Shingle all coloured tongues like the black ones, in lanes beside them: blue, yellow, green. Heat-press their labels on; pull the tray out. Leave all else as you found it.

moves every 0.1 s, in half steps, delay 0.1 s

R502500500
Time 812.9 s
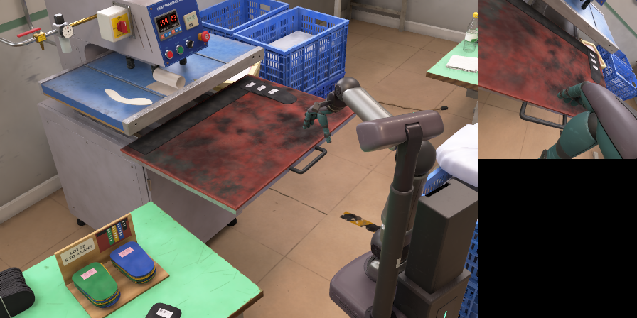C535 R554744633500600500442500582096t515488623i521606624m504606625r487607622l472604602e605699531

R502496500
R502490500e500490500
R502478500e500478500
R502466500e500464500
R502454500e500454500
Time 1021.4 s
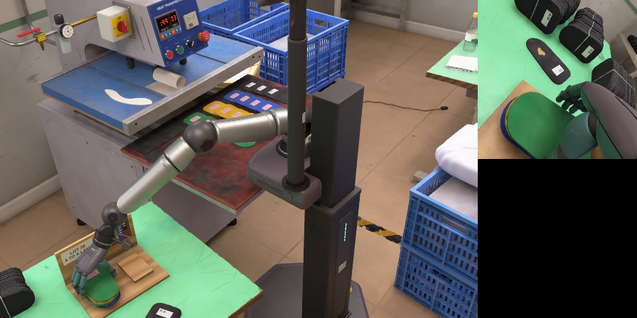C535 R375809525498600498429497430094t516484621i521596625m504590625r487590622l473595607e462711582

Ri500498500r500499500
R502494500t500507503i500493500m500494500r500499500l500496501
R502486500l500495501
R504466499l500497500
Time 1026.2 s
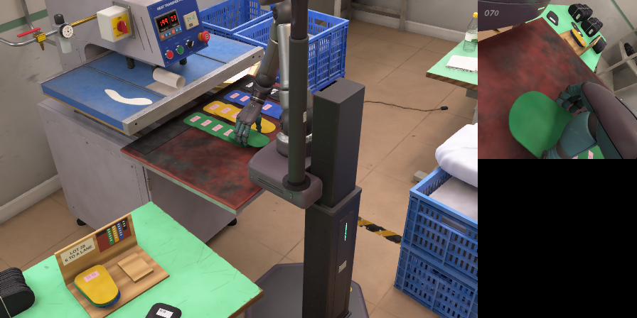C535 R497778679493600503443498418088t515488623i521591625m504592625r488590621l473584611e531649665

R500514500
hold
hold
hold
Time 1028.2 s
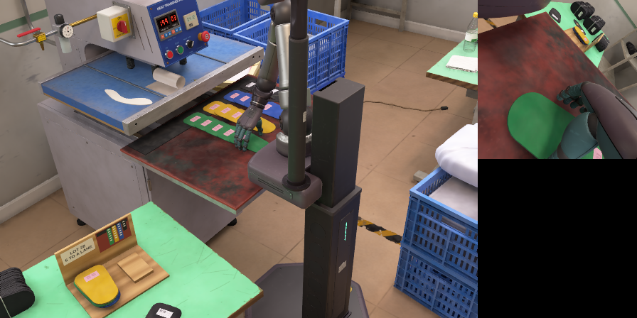C535 R497782679494600503443499418096t515479618i521605624m504606625r487605621l473596606e530651668

R502494500t502506503i500505497
R504482497t501505502l500504497
R499462494t502502501
R491440485
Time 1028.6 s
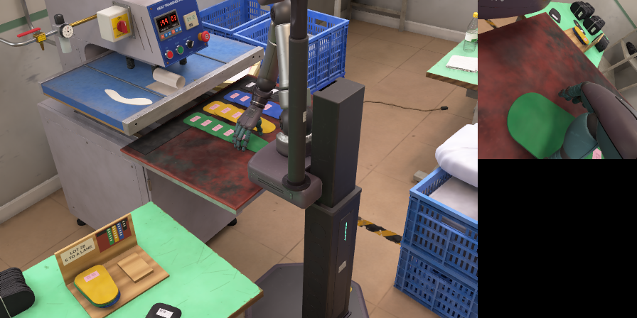C535 R497781679494600503443499418096t516482620i521609623m504612623r487612618l473605602e530651667

R464436474t500499500l498506496
R425452462500502500500t498500500
R392474448l499504498
R375490435498504498500
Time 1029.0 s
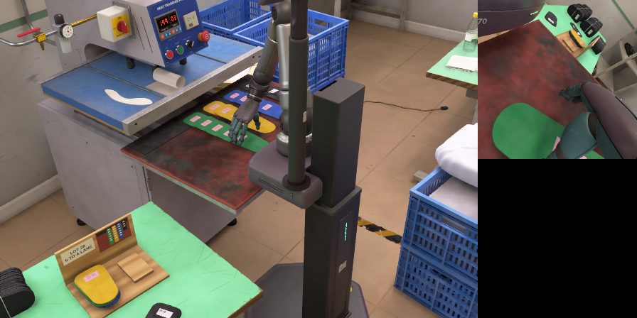C535 R492772676494600503443499418096t516482620i521609623m504612623r487612618l472609599e530646658

R375498423498504498500
R378500412498504500500
R385502403500504500500
R389502396500504500500
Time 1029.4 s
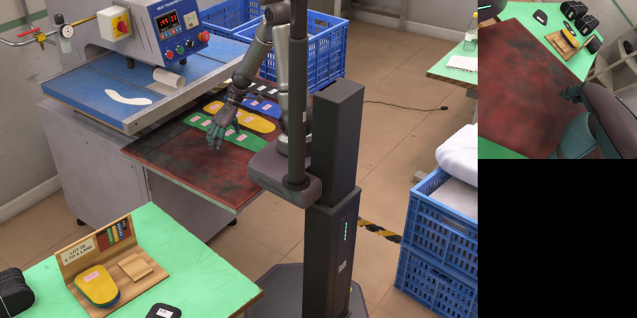C535 R472771665495600503441499419096t515482620i521609623m504612623r487612618l472610598e524646656

R395502390500506500500
R398500388e448508486
R401500383498506500500e444510485
R407500380e442512483
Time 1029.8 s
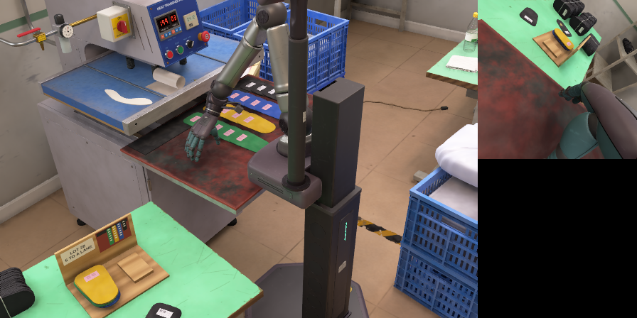C535 R454772648496600503439500421096t515482620i521609623m504612623r487612618l472610598e517647655

R410502377498504500500e439514482
R412500377498504500500
R416500374
R418500374500504500500
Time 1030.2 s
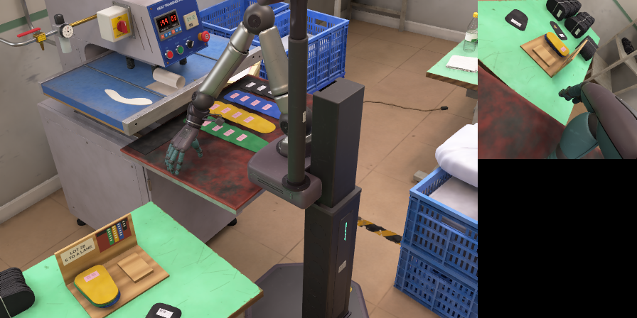C535 R439772629497600502437500422096t515482620i521609623m504612623r487612618l472610598e507649652

R421500371500504500500
R423500371498506500500
R425498368
R425498370498504502500e437522419
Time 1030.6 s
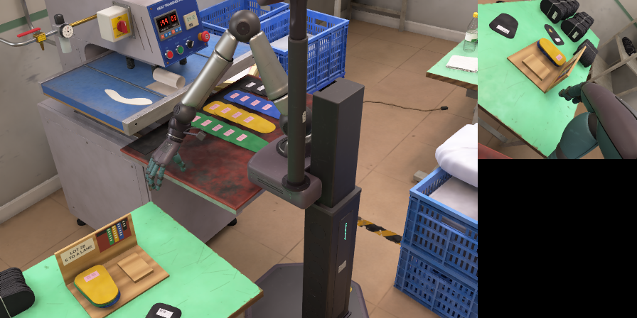C535 R425772609498600502436500424096t515482620i521609623m504612623r487612618l472610598e495652645

R427498368498504502500
R429500367500504500500
R430500365500504500500
R432498365500504500500
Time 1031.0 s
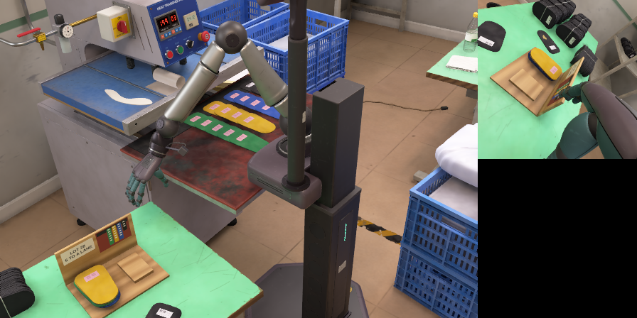C535 R412773588498600501434500425096t515482620i521609623m504612623r487612618l472610598e485656631

R434498364498504500500
R434498364498504500500
R436498364498504500500
R436500364500504500500e479560376
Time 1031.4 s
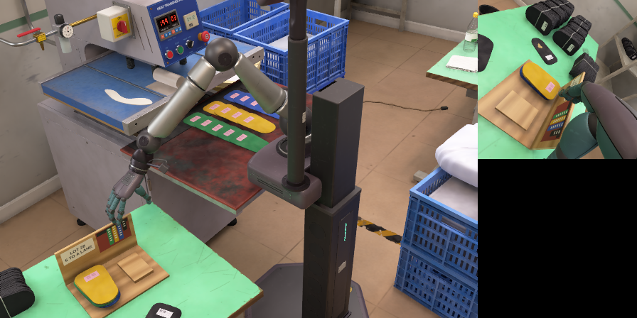C535 R401773566499600501432500427096t515482620i521609623m504612623r487612618l472610598e479662613

R439510367500504502500e480570378
R442530371500504500500
R450558394498504500500
R463586426498504500500
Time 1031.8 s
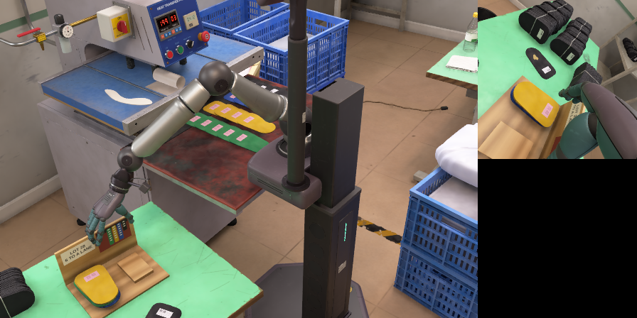C535 R390774545500600501430500428096t515482620i521609623m504612623r487612618l472610598e475673594

R476596460498506500500
R489588486
R495564497
hold
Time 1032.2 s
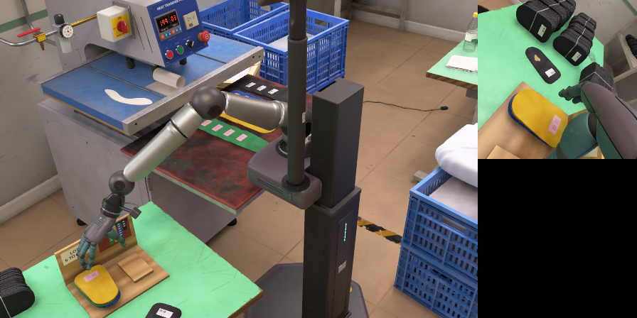C535 R385788535500600500429501430096t515482620i521609623m504612623r487612618l472610598e469686586

R500514502
hold
hold
R502498502500502500500
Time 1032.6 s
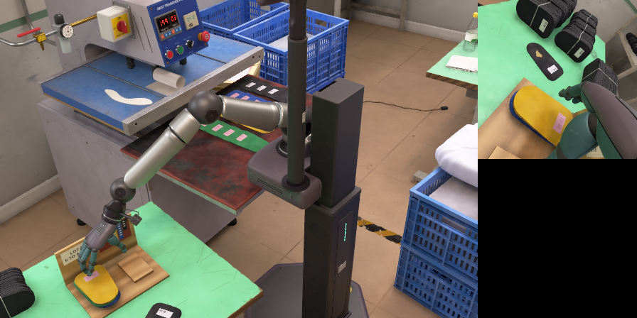C535 R384793535500600500428500430096t515482620i521609623m504612623r487612618l472610598e467689587

hold
hold
hold
hold
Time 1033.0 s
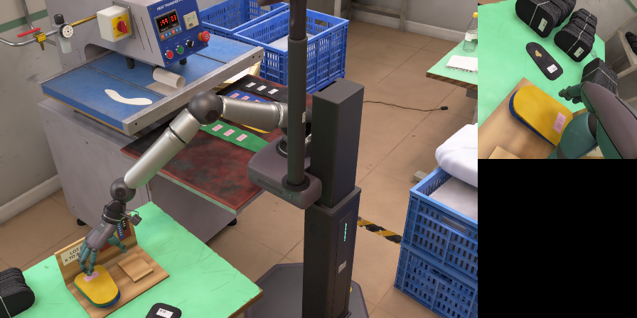C535 R384793535500600500428500431096t515482620i521609623m504612623r487612618l472610598e467689586

hold
R504498501
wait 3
R494508491
R484520479498500502500
R470542461
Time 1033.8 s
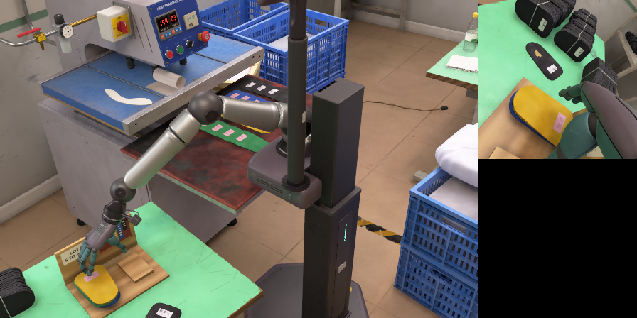C535 R384794535500600500428500431096t515482620i521609623m504612623r487612618l472610598e467689586

R459558449496500503500
R462568451
R470570463497500505500
R486556478
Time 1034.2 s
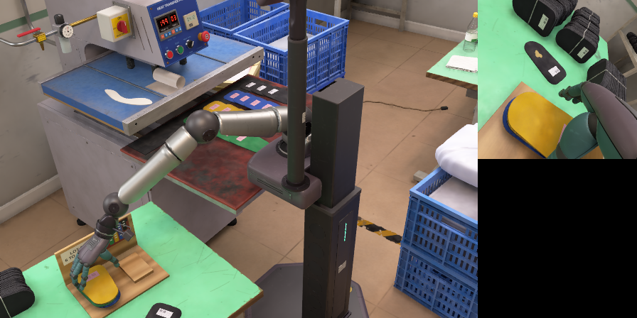C535 R377803527499600499428499431096t515482620i521609623m504612623r487612618l472610598e464702582

R494540491497502505500
R500520498
hold
hold
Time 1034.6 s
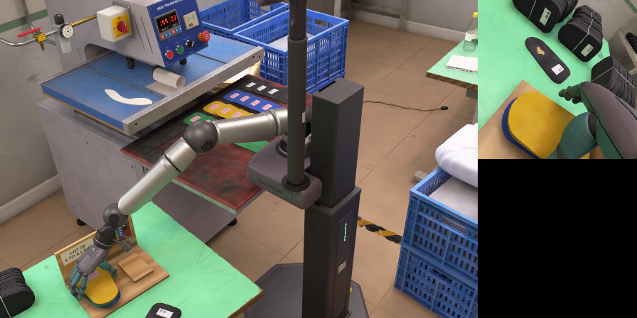C535 R376810525497600498427496432096t515482620i521609623m504612623r487612618l472610598e462711581

hold
hold
Rt500511505i500485503m500488503r500489503l500491506
hold
Rt500511504m500489502l500490506
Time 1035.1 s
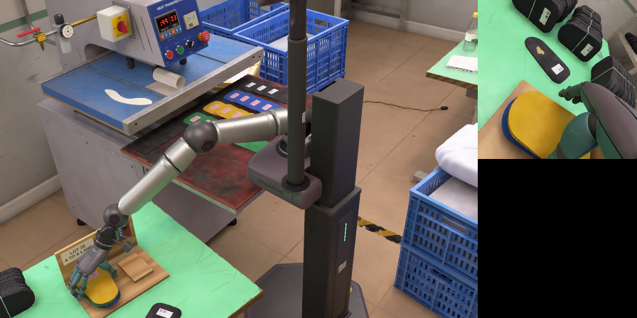C535 R376810525497600497427496432096t515484621i521607624m504609623r487610619l472608600e462711581

Rt500509501i500489500m500487500r500488501l501492504
Rt500496499i500502500m500488500r500487500l501491504
Rm500488500r500488500l501491504
Rt500501500i500499500m500503500r500497500l500496502
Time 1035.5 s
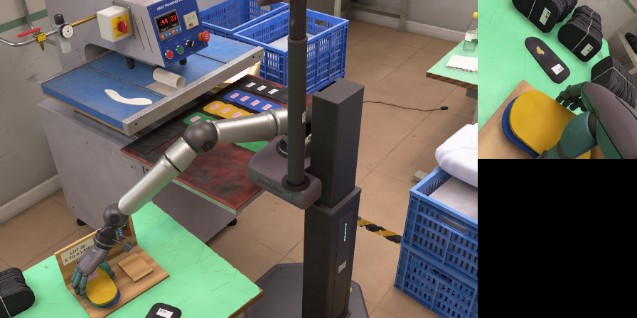C535 R376810525497600497427496432089t515490623i521594626m504594625r487594622l472596607e462711581

Rt500506502m500505500
Rt499508503i500495500r500498500
Rt499507502i500495500m500496500r500499500l500497501
hold
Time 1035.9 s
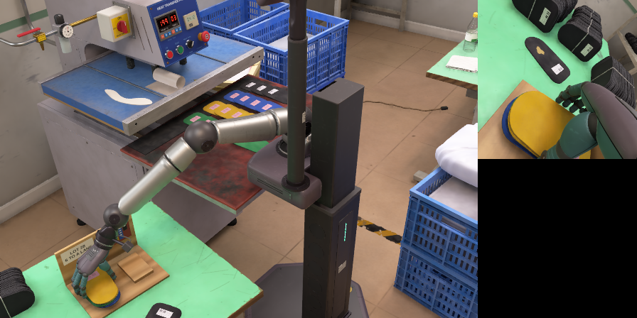C535 R376810525497600497427496432091t516489623i521593625m504596625r487591622l472591608e462711581

hold
R502496502t500506502m500498500
R504486499
R504468499
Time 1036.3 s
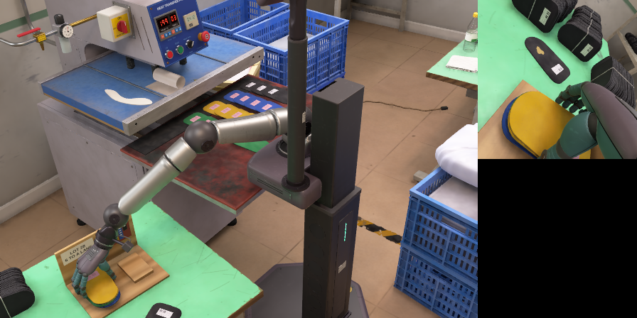C535 R376810525497600497427496432089t515489623i521592625m504593625r487591622l473588609e462711581

R505440497
R507410495e522444489
R509382494e532428487
R511362496
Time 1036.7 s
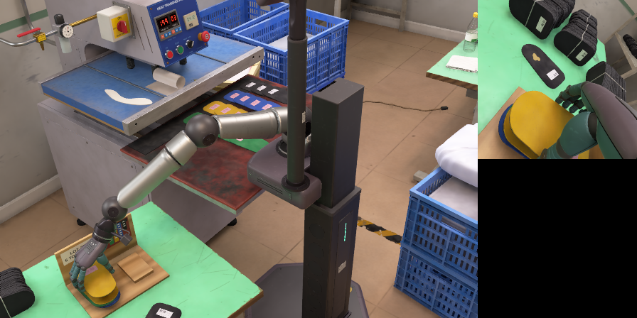C535 R376800525497600497427496432089t515489623i521592625m504593625r487590622l473588609e464705581

R513352502
R521362522502498500500
R536386556
R545422595502496500500
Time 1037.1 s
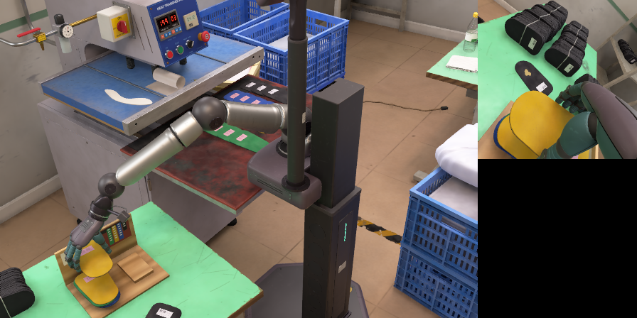C535 R378778526497600498427496431089t515489623i521592625m504593625r487590622l473588609e470691580

R554456620
R561482633502494500500
R564494636e518424600
R564498636502494500500e519434604
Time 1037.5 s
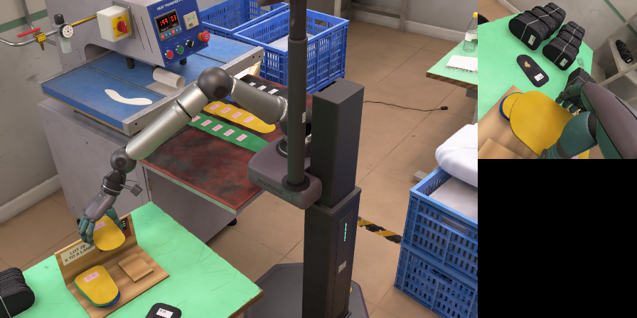C535 R387771544497600498429496430089t515489623i521592625m504593625r487590622l473588609e474674593

R566498636e521442606
R568498635502496502500e524448609
R570498635502496502500e528454611
R572498635502494500500e532460608
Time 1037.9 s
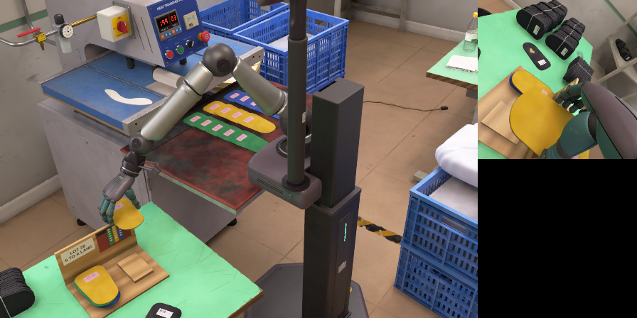C535 R397770566496600499430496428089t515489623i521592625m504593625r487590622l473588609e478663611

R574498634502494500500e537466605
R575500632e542468600
R577500631502496500500e549472594
R579500629502496500500e554474585
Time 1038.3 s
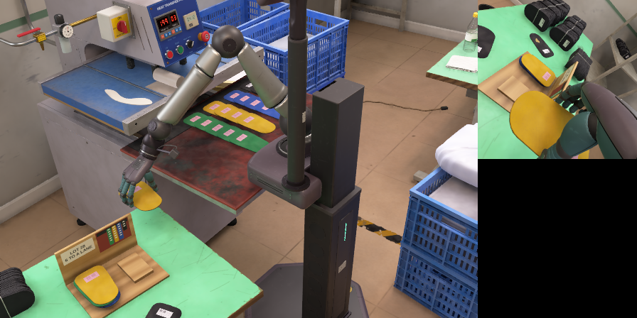C535 R408770588496600500432497426089t515489623i521592625m504593625r487590622l473588609e484657629

R581498629502496500500e558476578
R582498626500496500500e562476567
R586498626500494500500
R586500626t501505502
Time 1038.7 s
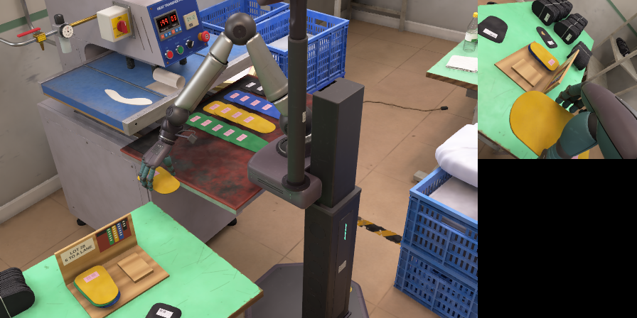C535 R421770608495600500434497425089t515489623i521592625m504593625r487590622l473588609e493653642

R588500623502496500500
R590500623502496500500
R593498620502496500500
R595498620502496500500e558484517
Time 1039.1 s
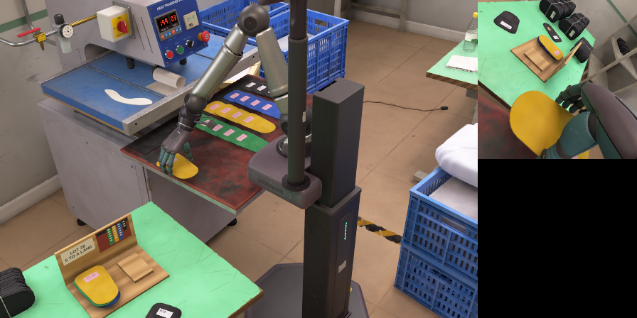C535 R435770628495600501436497423089t516489623i521592625m504593625r487590622l473588609e504650650

R599498617502496500500e553486512
R600500615502494500500e549490511
R602500612e545492513
R605500610502496500500e542494514
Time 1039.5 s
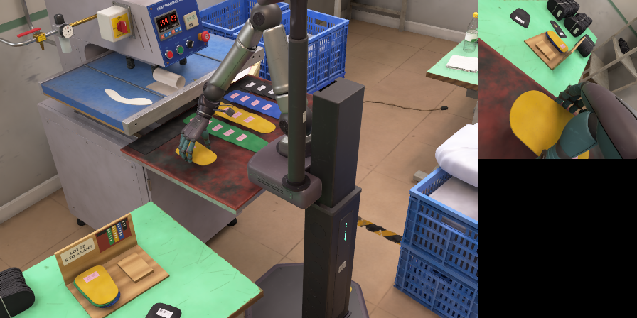C535 R450770647495600501438498421089t516489623i521592625m504593625r487590622l473588609e514647653

R607500609502496502500e538496515
R609500607
R611500604502496500500
R612498600502496500500t499505502
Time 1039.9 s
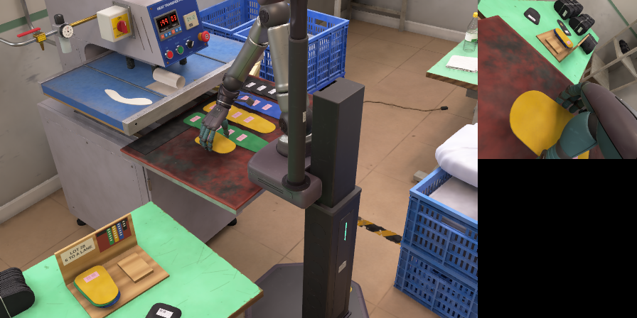C535 R467770664494600502440498420089t516489623i521592625m504593625r487590622l473588609e520646655

R615498597502494500500
R619500595
R621500594502496500500
R622500590
